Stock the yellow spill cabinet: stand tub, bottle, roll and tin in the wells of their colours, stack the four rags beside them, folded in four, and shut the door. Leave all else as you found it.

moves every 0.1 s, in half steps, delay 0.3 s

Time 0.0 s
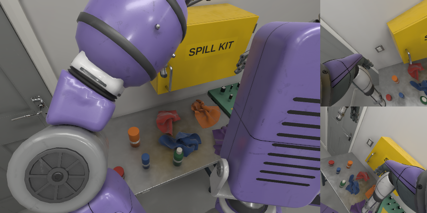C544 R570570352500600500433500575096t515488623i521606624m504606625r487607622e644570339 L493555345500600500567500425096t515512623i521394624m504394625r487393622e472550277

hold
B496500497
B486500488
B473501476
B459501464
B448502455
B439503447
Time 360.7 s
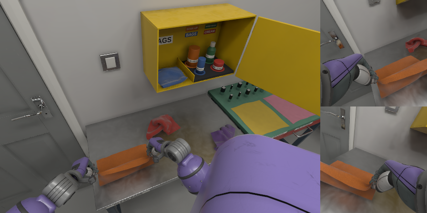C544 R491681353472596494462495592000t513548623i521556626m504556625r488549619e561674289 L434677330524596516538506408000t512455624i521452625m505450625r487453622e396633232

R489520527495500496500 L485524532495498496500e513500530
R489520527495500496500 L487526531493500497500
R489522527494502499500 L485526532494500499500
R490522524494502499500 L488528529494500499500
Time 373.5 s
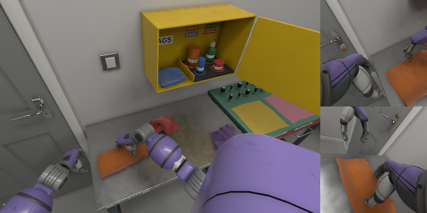C544 R458695365498600498409499542070t514504625i521589625m504589625r488589621e536652308 L414685343517596523537515408060t515490624i521416626m504416626r488415622e399636236

R500524500 L476488485505500497500e487486477
R499522498 L477488487506502498500e487484477
R499518498 L477490487506502498500
R500510500 L484494491505500497500
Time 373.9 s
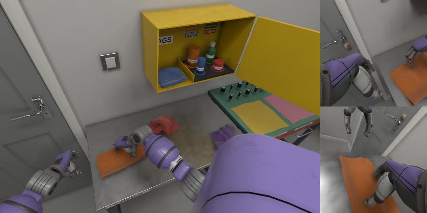C544 R457699364498600498408499538070t514504625i521589625m504589625r488589621e534652307 L410683341519595527538518409060t515490624i521416626m504416626r488415622e397636232

hold
hold
Rt501500499
Rm499501500
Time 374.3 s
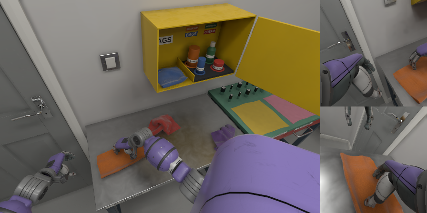C544 R457702364498600499407499538070t514504625i521589625m504589625r488589621e534653307 L406681338521593530538521410060t515491624i521416626m504416626r488415622e395633227

R502504499499506498500t501501499
R504504495499520498500
R506504491500530500500
R509504492500534500500t500500501
R509504492499534498500
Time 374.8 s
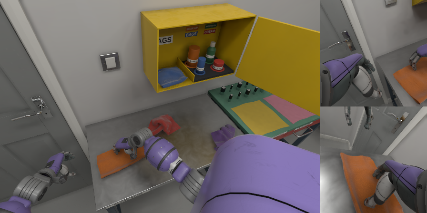C544 R457702364498600498409499541070t515504624i521589625m504590625r488589621e535654306 L406681338521593530538521410060t515491624i521416626m504416626r488415622e395633227

R509504492499534498500t500499501m500499501
R508504490499534498500
R508504490500534500500
R508504490499534498500m500498500
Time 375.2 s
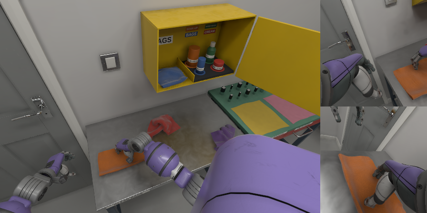C544 R458702362498600499420499560070t515505625i521589625m504591625r488589621e537659303 L406681338521593530538521410060t515491624i521416626m504416626r488415622e395633227

R508504490499536498500
R506506491499534498500
R506504491500534500500
R508504490499534498500
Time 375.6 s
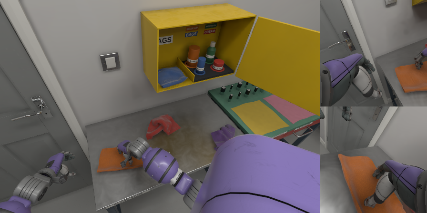C544 R459702361497600499436499577071t515504625i521589625m504590625r488589621e537663299 L406681338521593530538521410060t515491624i521416626m504416626r488415622e395633227

R508504490499536498500t500501499
R508504490499536498500e487504487
R508504490500534500500m501499500
R508504490500534500500 L500500500
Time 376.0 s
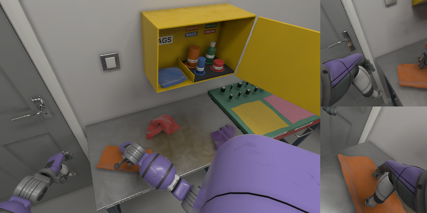C544 R460702359497600500456499590070t515504625i521589625m504589625r488589621e535665296 L406681338521593530538521410060t515491624i521416626m504416626r488415622e395633227

R506504491499534498500
R506504491499534498500t500499501
R506504491497534499500e486494500
R508504490497536499500m499499501e491488508
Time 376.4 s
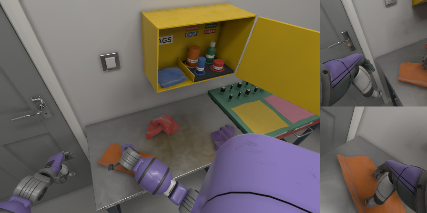C544 R461702357497600501476498597069t515505624i521589625m505589625r488589621e533666294 L406681338521593530538521410060t515491624i521416626m504416626r488415622e395633227

R508504490499536498500e492486513
R508504490499534498500e488486511
R508506490499534498500e487484509
R508506490497536499500m499500500e484482508
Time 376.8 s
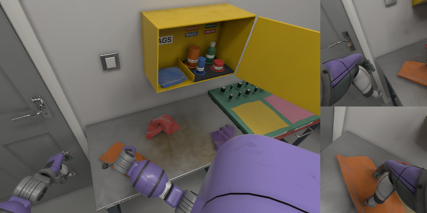C544 R463702355497600501502499600070t515504625i521589625m505589625r488589621e529664294 L406680338521593530538521410060t515491624i521416626m504416626r488415622e395633227

R508506490498536501500e482482510
R506506491498534501500t501500499e482482510
R506504491499534498500e481480508
R507504493499528498500e483484507
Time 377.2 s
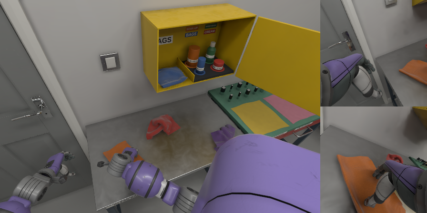C544 R464702353498600502526499597070t515504625i521589625m504589625r488589621e527661296 L406680338521593531538521410060t515491624i521416626m504416626r488415622e395633227

hold
R503504498498506501500
Rm500500501
hold
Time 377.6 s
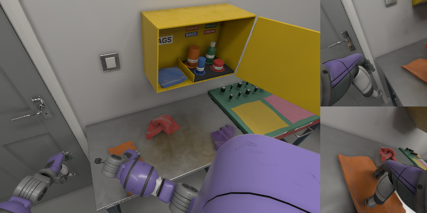C544 R465702352499600503545498589070t515504624i521589625m504589625r488589621e524658297 L406681338521593530538521410060t515491624i521416626m504416626r488415622e395633227

hold
R500492500t500500501e501492509 L518504502497502502500
R500480500e505484518 L537508504494504502500
R502474503498498501500 L548510506
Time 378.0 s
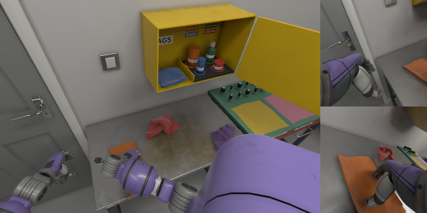C544 R465702352498600503546498589070t515504624i521589625m504589625r488589621e524658297 L406680338521593530538521410060t515491624i521416626m504416626r488415622e395633227

R504474502498494501500 L547510505496504501500
R507478503499486503500 L545508503494504502500
R507484503499482503500 L544508504494504502500
R507494503499486503500 L531506503
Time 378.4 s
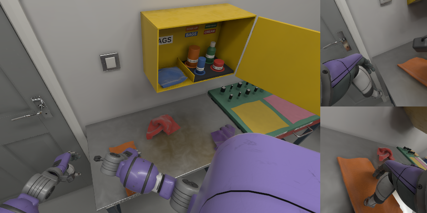C544 R465698352498600502545499589070t515504625i521589625m504589626r488589621e525656300 L413682339521594527536519409060t515491624i521416626m504416626r488415622e396634229

hold
hold
hold
R504500502501486502500t500501500i500498500m500497500r500497500 L517504500498500501500r500501500
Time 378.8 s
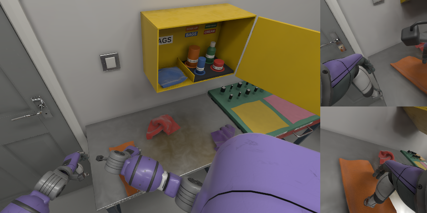C544 R466696352496600501536500593070t515504625i521589625m504589626r488589621e530657301 L420683340520595524534516407060t515491624i521416626m504416626r488415622e398636233

R509498506501472504500t500503500i500495500m500495500r500495500 L536508503496502501500t500499500
R514500507502466506500m500495499r500495500 L548510506494504502500
R514500507500464507500t500503500i500496500 L548508506494504502500
R513500505500464507500t500503500 L547508505494504502500
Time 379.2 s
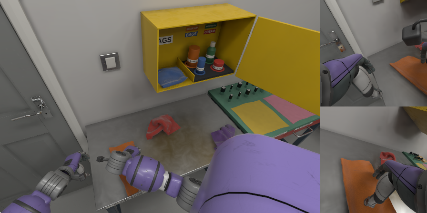C544 R467695353495600501527500596067t515505625i521587625m504587626r488587621e533658302 L423684340520595523533515407060t515490624i521416626m504416626r488415622e399637234

R514498507500462507500t500503500e559502513 L547510505494502502500
R514500507500462507500t500501500i500499500m500499500e559498513 L546512508494502502500
R514500507500464507500t500507500i500495500m500497500 L544512509496504501500
R513500505500464507500t499500500i500499500m500500501 L543514510496504501500
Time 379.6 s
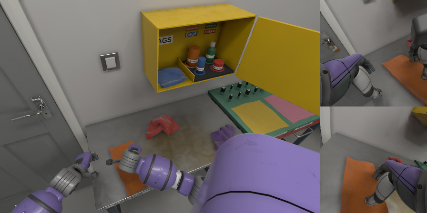C544 R469695354490599500501500600060t516508625i521583625m504584625r488584621e545660304 L433686340520596518531511406059t515490624i521416626m504416626r488416622e402639239

R514500507502462506500t500506500i500497500m500499500 L543518510496502501500e519508528
R513500508502462506500t500498500i500503500m500502500 L543518514497502502500e521508532
R513500508500462507500 L542518515497502502500e523510530
R512500507500464507500m500501500 L541518514496502501500e525512529
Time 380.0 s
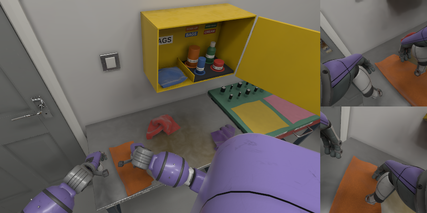C544 R471695355486599498479499598055t515512625i521581625m504582626r488584621e553659305 L441688342519597515529509405059t515490624i521416626m504416626r488416622e404641242

R514498507500464507500 L541518514496502501500e526510528
R514500507500464507500 L542518515e526510528
R513500508500466507500 L539516515498502501500
R508500504501478504500 L526512509498502501500
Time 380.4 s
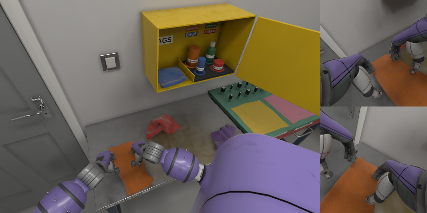C544 R474695356483598494454497589058t515511625i521583625m504583625r488584621e562658307 L449692345519598512527506404059t515490624i521416626m504416626r488416622e409643249

hold
hold
hold
hold
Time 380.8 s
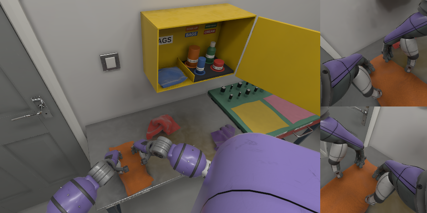C544 R476695357481598491437495578058t515510625i521583625m504583625r488584621e567655308 L456695347518598510526505404059t515490624i521416626m504416626r488416622e414645254

hold
R502512499 L499510498
R502522499 L501520497
R502526499 L501526497
R502522499 L501522497
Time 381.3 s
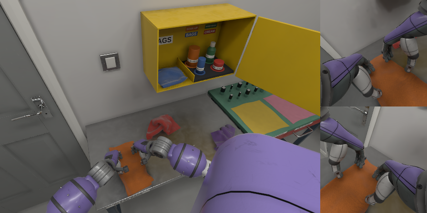C544 R476696357481598491438495578058t515510625i521583625m504583625r488584621e567655308 L456696347518598510526505404059t515490624i521416626m504416626r488416622e414645253

R501520497 L499520498
R499516498 L499516498
R500514500 L500514500
R501510502 L502512499
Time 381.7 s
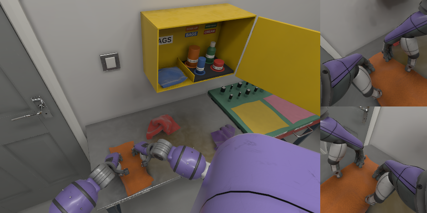C544 R476700357481598491438495578058t515510625i521583625m504583625r488584621e567657307 L456700346518598510526505404059t515490624i521416626m504416626r488416622e414647253

R500508500
R500508500
Rt499500499
L500506500t500501500
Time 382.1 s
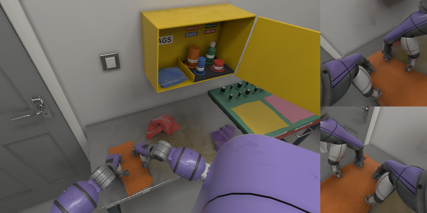C544 R476702357481598491438495578058t516510625i521583625m504583625r488584621e567657306 L456702346518598510526505404058t515489624i521416626m504416626r488416622e415648252

hold
Rt499501500
Rt499504500i500497500m500497500r500497500 L500506500500500500500t500498500i500502500m500503500r500503500
Rt499506501i500495500m500495500r500495500 Lt500495500i500504500m500505500r500505500
Rr500495500 Li500505500m500505500r500505500
Rt499505500i500495500m500495500r500495500 Li501505500m500505500r500505500
Rt499504500i500495500m500495500r500495500 Lt500496500i501505500m500506500r500505500
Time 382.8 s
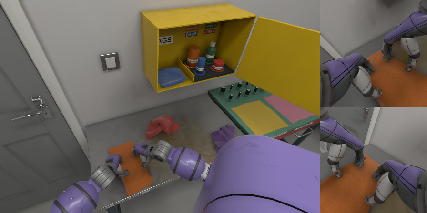C544 R476702357481598491438495578055t516511624i521581625m504581625r488582621e567657306 L456702346518598510526505404055t515488624i520418626m504419626r488418622e415648252

Rt499504500i500495500m500495500r500495500 Lt499496500i500505500m500506500r500505500
Rt499504500i500495500m500495500r500495500 Li500506500m500506500r500505500
Rt499505500i500495500m500495500r500495500 Lt499496500i500506500m500506500r500505500
Rt499505500i500495500m500495500r500495500 Lt500496500i500506500m500506500r500505500
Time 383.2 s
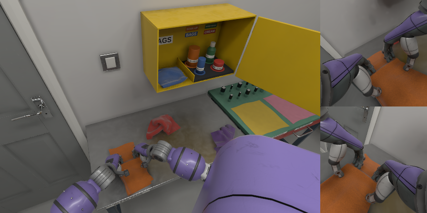C544 R476702357481598491438495578046t516515624i521575626m504576625r488576621e567657306 L456702346518598510526505404046t516485624i521423626m504424626r488423622e415648252

Rt499505500i500494500m500495500r500495500 Lt500496500i500506500m500506500r500505500
Rt499505500i500494500m500496500r500495500 Lt500495500i500506500m500506500r500505500
R501508502499500498500t499505500i500494500m500496500r500495500 Li500506500m500506500r500505500
Rt499505500i500494500m500496500r500495500 Lt500495500i500506500m500506500r500505500
